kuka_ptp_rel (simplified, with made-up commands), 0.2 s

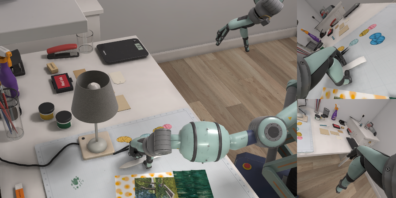R joints 97 14 -85 118 -118 101 -81, 451 42 220, 0 0 -100, 100 0 0, 96, tips 15 -12 123, 21 106 124, 4 106 125, -13 107 122. L joints 47 48 -16 41 76 -71 -67, 611 572 2, 6 5 -100, -82 57 -2, 10, tips 17 -28 106, 18 -62 108, 6 -44 74, -10 -41 66. Torso joints 313. Camera 296 1382 984, 27 -73 -63, -92 -38 4

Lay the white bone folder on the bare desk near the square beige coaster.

L: PTP_REL {A1 -0.04, A2 0.02, A3 0.01, A4 0.07, A5 0.01, A6 0.00, A7 0.04}
L: GRIP(8.2)
L: SET_thumb({thumb_x -0.7, thumb_y -0.1, thumb_z -1.9})
L: SET_index({index_x -0.1, index_y -0.4, index_z -1.4})
L: SET_ring({ring_x 0.0, ring_y 0.0, ring_z -1.6})
